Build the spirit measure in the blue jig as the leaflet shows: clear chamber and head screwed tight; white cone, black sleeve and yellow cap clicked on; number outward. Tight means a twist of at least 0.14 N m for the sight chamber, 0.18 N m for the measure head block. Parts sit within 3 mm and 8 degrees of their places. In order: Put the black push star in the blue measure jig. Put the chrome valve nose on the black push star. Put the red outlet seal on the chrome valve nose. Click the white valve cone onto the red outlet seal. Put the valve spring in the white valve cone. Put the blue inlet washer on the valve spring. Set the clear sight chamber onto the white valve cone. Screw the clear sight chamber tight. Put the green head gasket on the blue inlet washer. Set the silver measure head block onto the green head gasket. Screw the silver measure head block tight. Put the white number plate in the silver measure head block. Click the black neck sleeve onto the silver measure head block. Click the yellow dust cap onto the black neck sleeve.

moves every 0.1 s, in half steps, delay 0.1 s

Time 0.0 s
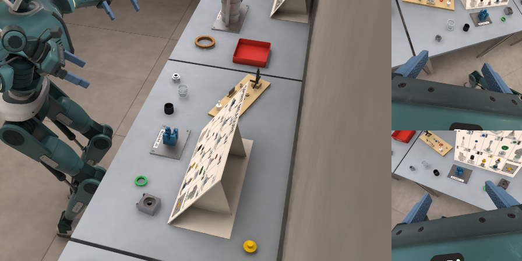C544 R417689503572567518531492405110e316681462 L429708626548567443427494432110e388728704

hold
B500499499
B502495497
B504490494
B505485491
B506481488
B508477486
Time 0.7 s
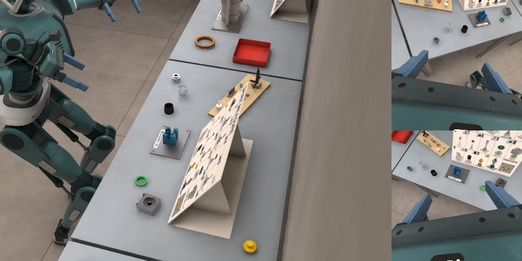C544 R417689498572567517529492405110e315681458 L431708621547567442426494433110e392728699

B509473484
B510469482
B511467480
B512465479
B512464478
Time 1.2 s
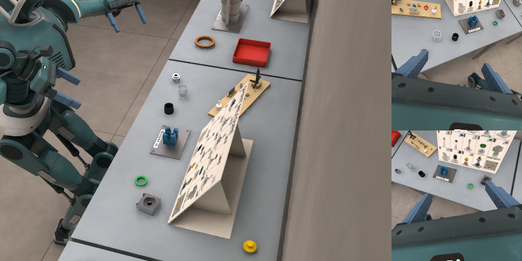C544 R416689478573567512523492403110e312681445 L438708600543567439422494438110e404728681

B512463477
B512463477
B512464478
B512465479
B511467480
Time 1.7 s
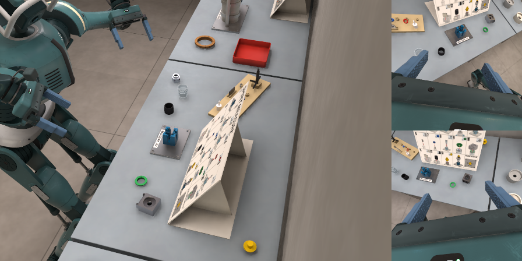C544 R413689450574567505514492401110e306681425 L447708568537567436417494445110e421728650

B510469481
B509473483
B508476485
B507480488
B505485491
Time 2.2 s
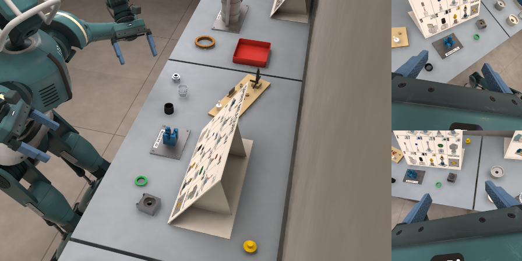C544 R410689431574567501508492401110e302681415 L450708548534567433413494450110e429728633

B503490494
B502494496
hold
hold
hold
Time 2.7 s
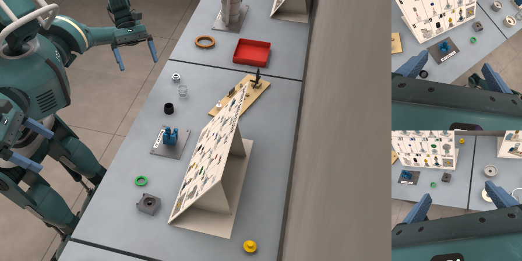C544 R408689425574567499506492400110e300681410 L451708540532567433412494452110e432728626

hold
hold
hold
L501500498
L505498496499500502500
L513498492498500503500e503494500
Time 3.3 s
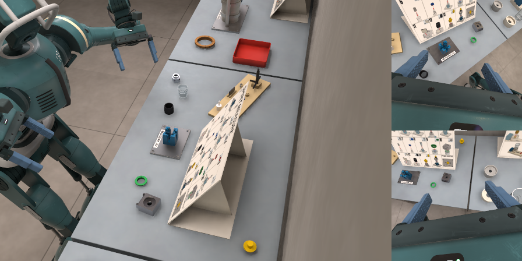C544 R408689425574567499506492400110e300681410 L452708540532567433412494452110e432728626

L521498488495498506500e503490502
L529496487496498509500e508488499
L536496484496496509500e512486494
L544498480495494511500e512484497
L555502479493492512500e512482497
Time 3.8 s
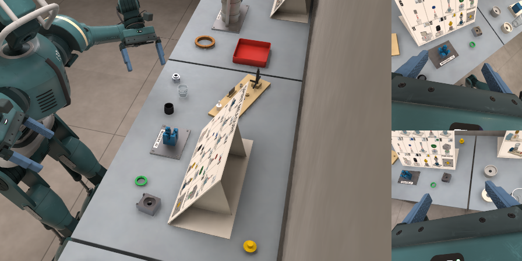C544 R408689425574567499506492400110e300681410 L459707537529566431414486451110e434726626

L564508480493490512500e511480498
L571514480493488512500e512478494
L581518485496484512500e512474497
L589526491497482510500e511470498
L597534499498478509500e511470498
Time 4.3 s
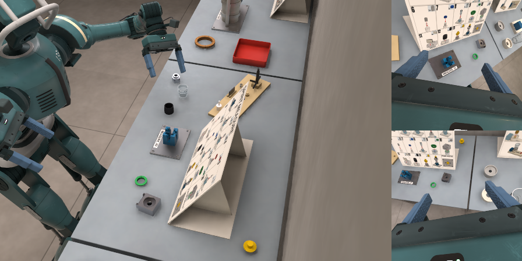C544 R408689425574567499506492400110e300680410 L479710531528567431423473442110e438720624

L605540510501474508500e510468500
L608546522502472507500e508468499
L610550536505472504500e504470501
L609552550507470500500e503470502
L608552566510468497500e503470502
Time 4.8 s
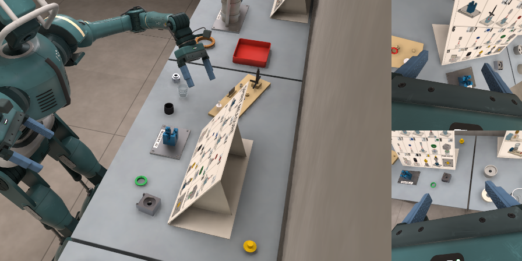C544 R408689425574567499506492400110e300680410 L507723537539570441441470425110e441711623

L602550580511468495500e499472504
L597544591512468494500e499466504
L590538601513468492500e500470503
L580530608514470491500e499476504
L568524610515474489500e495478506
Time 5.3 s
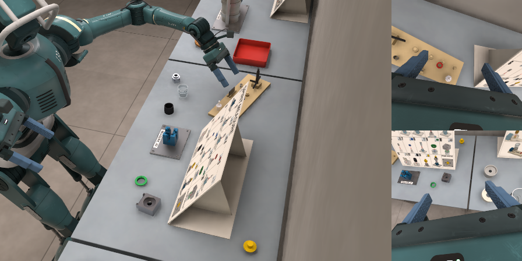C544 R408689425574567499506492400110e300681410 L534735560557573463464481408110e441703623

Re499498502 L558516607515476489500e496478505
L547510601513478489500e498480503
L538504590512480491500e495482504
L529500578510484493500e499486502
L521500563509488494500e499494502
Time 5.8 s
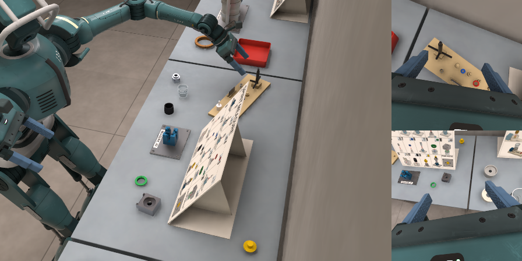C544 R408689425574567499506492400110e300681410 L548738587569571485483495402110e440698624

L514500545506492495500e499492502
L508500526505496496500
L503498512
L500500503500498500500
hold
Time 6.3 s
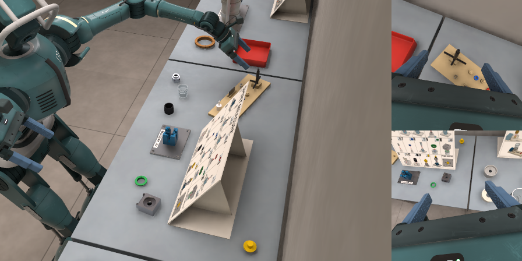C544 R408689425574567499506492400110e300681410 L550738596572569491488500401110e440696625

hold
L505506496500502500460
L514516495500502500460
L526528495500500500460
L536536492500500500460
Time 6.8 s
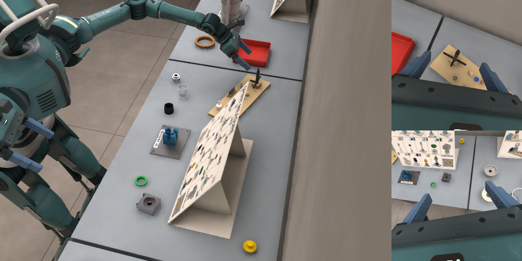C544 R408689425574567499506492400110e300681410 L552741595571569491488500401096e441697624

L539540491500500500460
L539542491500500500460
L530538492500500500463
L521534495
L511522498
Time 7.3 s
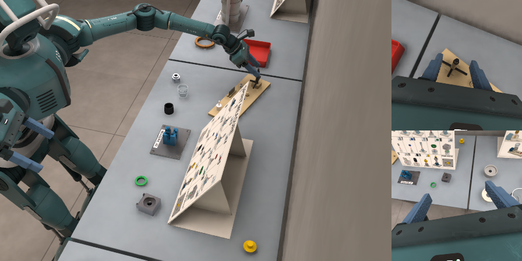C544 R408689425574567499506492400110e300681410 L562751593571570491488500401051e449702613

L506514499
hold
hold
L500500500500500500472
hold
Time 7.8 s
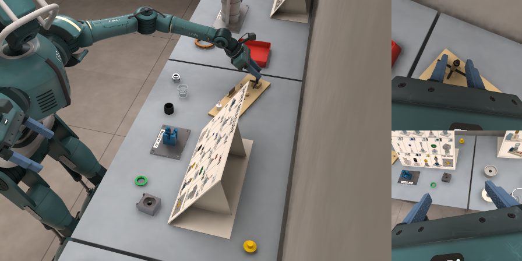C544 R408689425574567499506492400110e300681410 L563754593571570491488500401034e451704610

hold
hold
hold
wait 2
L500500500500500500496
hold
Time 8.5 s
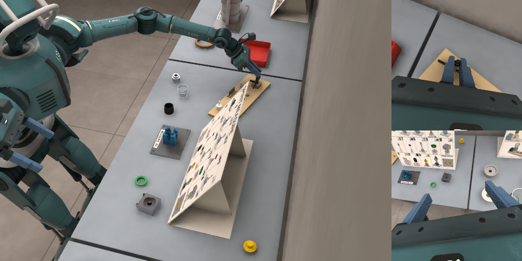C544 R408689425574567499506492400110e300681410 L563754593571570491488500401011e451704610

hold
hold
hold
L500488500
L498476499
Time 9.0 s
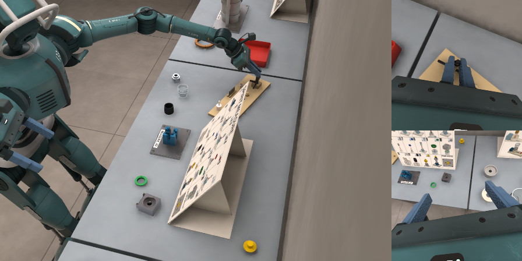C544 R408689425574567499506492400110e300681410 L563754593571570491488500401011e451704610

L492460494
L483450485
L465450470500498500500
L448456449500496500500
L436460438500496500500
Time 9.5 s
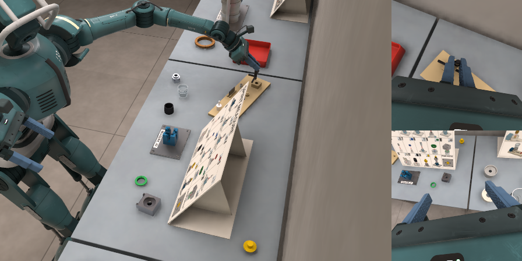C544 R408689425574567499506492400110e300681410 L559744589571569491488500401011e448698615

L430462434499496502500
L428470432499496502500
L428478430502496501500e491480508
L427488427502496501500e496484502
L424496427499496502500e498486499
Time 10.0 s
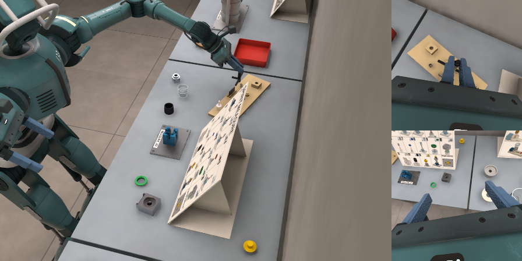C544 R408689425574567499506492400110e300680410 L540734571572570495492500400011e442692622

L423500426499496502500
L423500426500496500500
L424502424500496500500
L426502426499496502500
L424502427499496502500e524486461
